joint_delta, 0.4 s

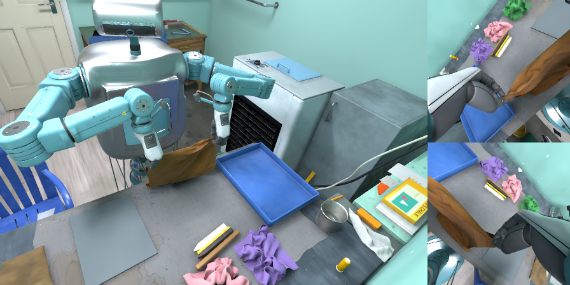R joints 97 29 -79 124 85 -100 92, 354 -72 228, -45 -1 -89, 89 3 -45, 0, tips 15 46 122, 18 56 125, 4 53 124. L joints 84 50 -63 132 84 -105 74, 353 183 228, -45 3 -89, -89 7 45, 0, tips 15 -42 122, 20 -58 124, 4 -56 124. Torso joints 298. Base. Camera 945 -253 814, -62 46 -64, 53 84 9

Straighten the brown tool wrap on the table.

R594496514482656498513500t504524488i502480490m500493496 L669506429477676508528500t503476487i499518492m501507496 B500500500
